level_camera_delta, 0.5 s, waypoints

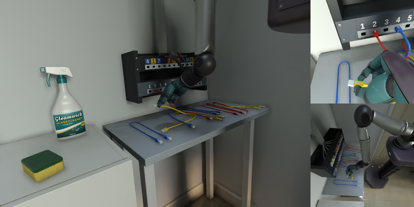R 9 141 674, -66 75 -9, -12 1 99, 2, tips 16 35 124, 16 59 125, 6 45 62, -10 43 56, -22 42 51. Base. Camera 1031, -2 20 98, 100 8 0

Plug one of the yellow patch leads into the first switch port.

R503459514505565519499t503523491i505477490m500500501r500500500l501500501
